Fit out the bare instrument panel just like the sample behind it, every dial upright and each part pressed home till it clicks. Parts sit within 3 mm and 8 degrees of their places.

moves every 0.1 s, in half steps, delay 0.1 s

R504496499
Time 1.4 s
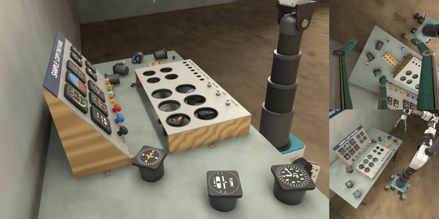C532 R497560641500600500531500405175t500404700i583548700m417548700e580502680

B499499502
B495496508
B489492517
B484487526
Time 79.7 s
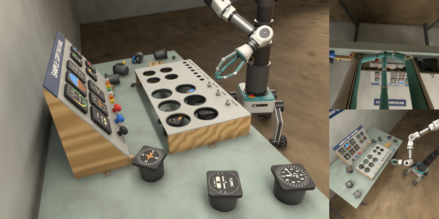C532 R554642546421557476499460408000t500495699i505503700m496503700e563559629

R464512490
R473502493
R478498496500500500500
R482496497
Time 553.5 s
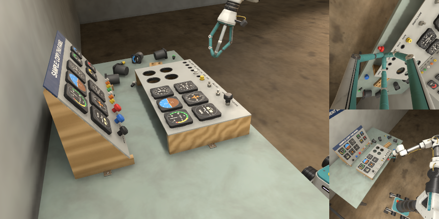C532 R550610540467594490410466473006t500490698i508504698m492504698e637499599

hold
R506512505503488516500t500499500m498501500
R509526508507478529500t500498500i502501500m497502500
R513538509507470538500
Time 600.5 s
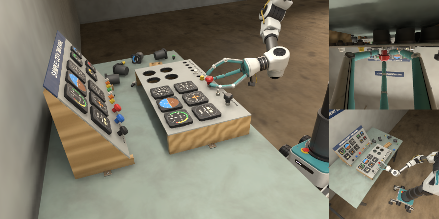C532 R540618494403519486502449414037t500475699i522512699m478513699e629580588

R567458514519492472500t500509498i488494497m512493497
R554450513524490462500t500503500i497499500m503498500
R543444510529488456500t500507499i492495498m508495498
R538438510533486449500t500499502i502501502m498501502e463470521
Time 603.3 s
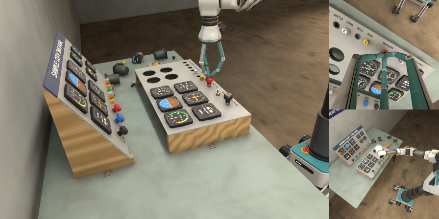C532 R537614494500600500529500404000t500494698i505502698m496503698e593554566

hold
Rt500508497i488494495m511493495
Rt500507498i489494496m510493496
R505496503t500506498i491495497m509495497
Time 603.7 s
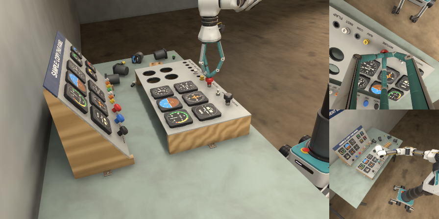C532 R537614494500600500529500404000t500495698i505502698m496503698e593554566

R502482520501498502500t500504499i493496498m507496498
R497468540500494500500i494497498m506496498
R490472565500490500500t500502499i496498498m504498498
R487488585500486500500t500498500i501501500m498501500
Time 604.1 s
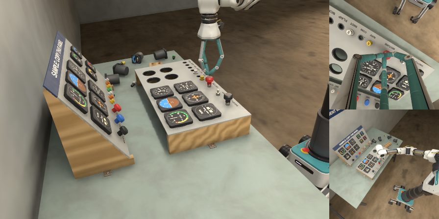C532 R536610499500600500531500405000t500494698i505503698m496503698e592553571

R483506613500478500500t500494501i505503501m494503501
R478512631500468500500
R479512633500464500500t500494501i506504501m494503501
R481510620500462500500t500497500i503502500m497502500
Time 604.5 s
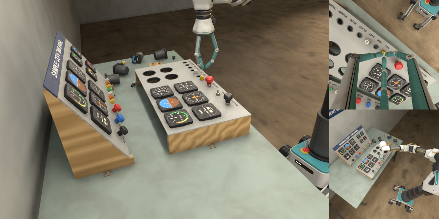C532 R533612518500600500545500411012t500487699i511506699m489506699e594550586

R481508614500462500500t500496500i504503500m496503500
R481508614500460500500m498502500
R478506631500454500500t500494500i505503500m495503500
R476506647501450502500t500497500i503501500m497501500
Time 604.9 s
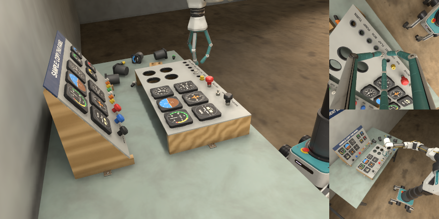C532 R529614538500600500564500423022t500482699i515509699m485509699e597546600

R475504649501448502500t500494500i505503500m494503500
R477500640501452502500t500497500i503502500m497501500
R480498625500456500500t500495500i504503500m496503500
R483498611500462500500t500498500
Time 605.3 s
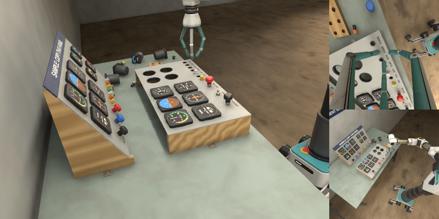C532 R525615561500600500582500443034t500476699i520512699m480511700e601539613

R482506618500460500500t500495500i505502500m495503500
R479518633502458499500t500498500i503501500m497501500
R477540642500458500500t500496500i504502500m496502500
R476560638501462502500
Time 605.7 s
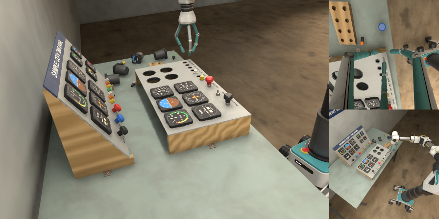C532 R521618581501600500593499464044t500472699i525514700m475514700e604534620

R483572611501472502500t500497500i502502500m498501500
R490572578502482501500i501501500
R496552543502490501500
R500530521
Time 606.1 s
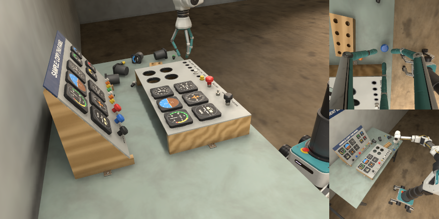C532 R518630597501600500597499476049t500469699i527516700m474515700e605535620

hold
R503502503
hold
hold
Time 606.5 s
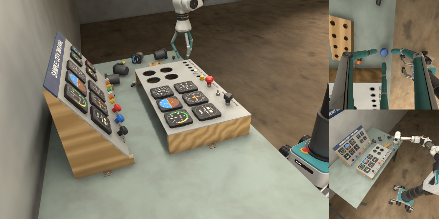C532 R518632598500600500597500477049t500469699i527516700m474515700e605536620

hold
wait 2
R504516499
R504534499
R504550499
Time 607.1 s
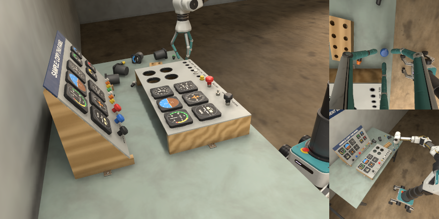C532 R518634598500600500597500477049t500469699i527516700m474515700e605537619

R504550499t500503500i498498500m503499500
R504538499t500508500i493496500m508496500
R504520499t500512500i489494500m511494500
Rt500512500i489494500m510494500
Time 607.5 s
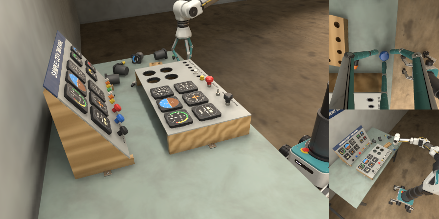C532 R518641598500600500597500477032t500478699i520512700m481511700e605540616

Rt500501500i498499500m502499500
R504498499t500509496i487492494m514492494
Rt500520492i474485488m526484488
Rt500527490i467481484m533480484
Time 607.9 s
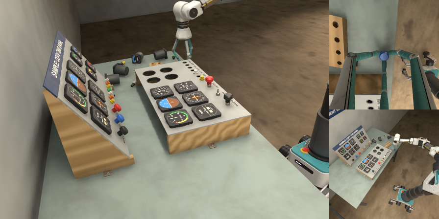C532 R518642598500600500597500477026t500480699i517510699m484510699e605541616

R504490499t500526490
R508462493500498500500
R517428487500494500500i468480484
R536394473500488500500t500524491
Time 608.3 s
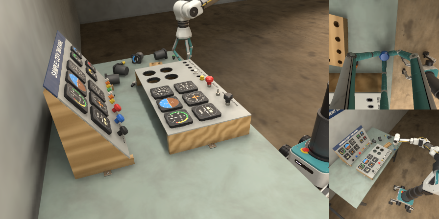C532 R518637597500600500597500478025t500482698i517511699m484510699e605539619

R557376458500482500500
R570370442498478501500
R573372429498474501500
R574386412499470498500
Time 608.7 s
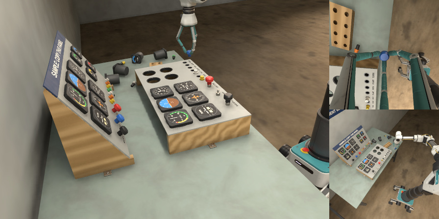C532 R528618589499600500599501489025t500481698i516511699m484510699e610528629

R569400394499466498500
R561424380499466498500
R553448376499466498500i469479484m533481484
R541470384499470498500
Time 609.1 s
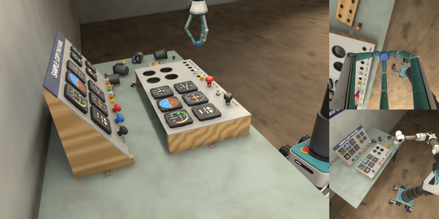C532 R538604572499600500600501507025t500481698i517511699m484510699e609525630

R532484395499472498500
R526492390499472498500
R528496375499468498500
R531498357500464500500
